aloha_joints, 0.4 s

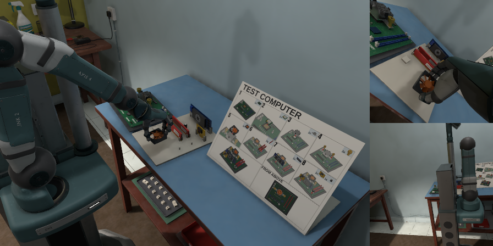R joints -92 -1 138 6 1, 32 412 75, -1 0 -100, -1 100 0, 53, tips 15 12 124, 21 80 125, 4 80 125. Torso joints 491. Base. Camera 752 -13 735, -64 49 -59, 61 79 0
[-1.602, -0.020, 2.416, 0.099, 0.022, 0.55, 0.015, 0.012, 0.124, 0.021, 0.080, 0.125, 0.004, 0.080, 0.125, 0.491, 0.000, 0.000, 0.000]

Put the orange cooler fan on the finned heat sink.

[-1.604, -0.020, 2.416, 0.100, 0.023, 0.39, 0.016, 0.032, 0.122, 0.020, 0.066, 0.123, 0.004, 0.072, 0.124, 0.491, -0.100, 0.000, -0.002]
